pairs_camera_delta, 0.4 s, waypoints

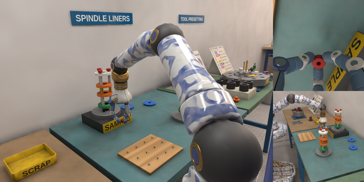R -62 130 929, 4 95 29, -58 -22 78, 16, tips 0 -16 146, 14 8 147, -15 8 146. Base. Camera 1289, -4 -96 -29

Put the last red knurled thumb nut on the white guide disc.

position x=+90 y=-115 z=-54 rotation rx=-0.9 ry=-15.1 rz=-5.0 grip=-15 thumb thumb_x=+0 thumb_y=+6 thumb_z=-3 index index_x=-9 index_y=-5 index_z=-5 middle middle_x=+8 middle_y=-4 middle_z=-4 | base forward=+0 left=+0 turn_left=+0.0
